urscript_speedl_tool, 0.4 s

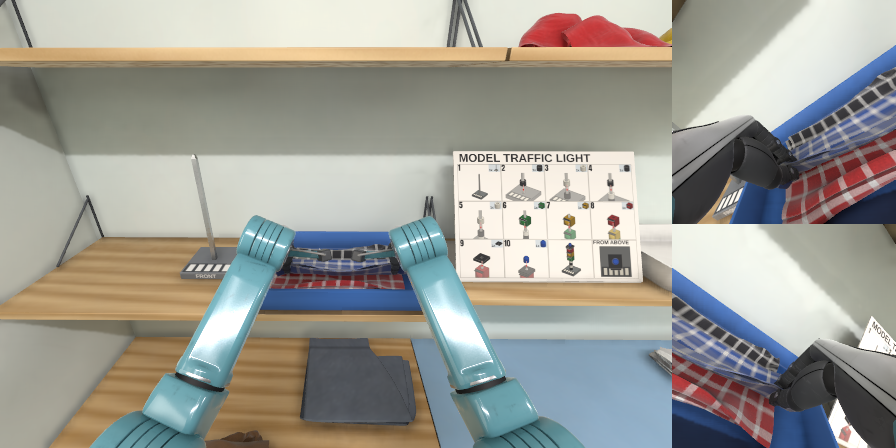R 128 364 553, 0 94 35, 22 -34 91, 0, tips 14 36 126, 19 51 126, 5 51 126. L -109 364 553, 0 94 35, 22 34 -92, 0, tips 15 -37 125, 23 -50 126, 4 -48 126. Base. Head 0 26. Camera 1579, 0 43 90, 100 0 0

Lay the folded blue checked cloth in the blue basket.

speedl(in_tool([-0.001, -0.004, 0.006, 0.04, -0.01, 0.00]), a=5) # right
rq_move(255) # right
set_thumb([0.000, 0.000, 0.000]) # right
set_index([0.000, 0.000, 0.000]) # right
set_middle([0.000, 0.000, 0.000]) # right
speedl(in_tool([-0.003, 0.002, 0.007, -0.03, -0.02, 0.00]), a=5) # left
rq_move(255) # left
set_thumb([0.000, 0.000, 0.000]) # left
set_index([0.000, 0.000, 0.000]) # left
set_middle([0.000, 0.000, 0.000]) # left
set_base([0.000, 0.000, 0.000])
set_head([0.00, 0.00])
